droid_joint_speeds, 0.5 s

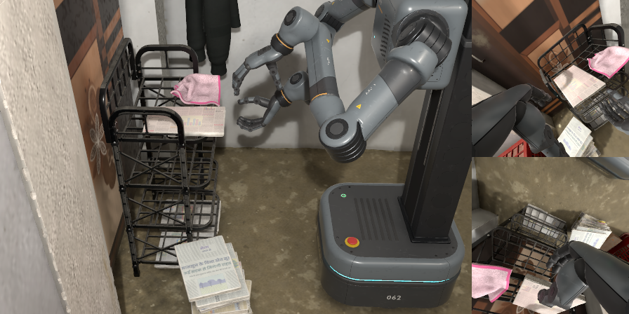R joints 31 46 -83 112 -18 -71 -63, 516 -111 615, 98 -18 -4, 0 22 -98, 44, tips 17 17 124, 26 77 124, 6 77 124, -15 78 121. L joints 39 42 -50 138 26 -106 74, 465 57 801, 0 0 -100, -100 0 0, 96, tips 17 13 122, 29 -106 123, 6 -107 125, -18 -107 121. Torso joints 456. Camera 468 1401 1544, 4 -80 -59, -100 -4 -1

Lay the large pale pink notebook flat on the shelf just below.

[0.12, -0.13, -0.18, -0.15, -0.08, 0.04, -0.28, 0.54, 0.000, 0.000, 0.000, 0.000, 0.000, 0.000, 0.000, 0.000, 0.000, 0.000, 0.000, 0.000, 0.00, 0.00, 0.00, 0.00, 0.00, 0.00, 0.00, 0.00, 0.000, 0.000, 0.000, 0.000, 0.000, 0.000, 0.000, 0.000, 0.000, 0.000, 0.000, 0.000, 0.000]
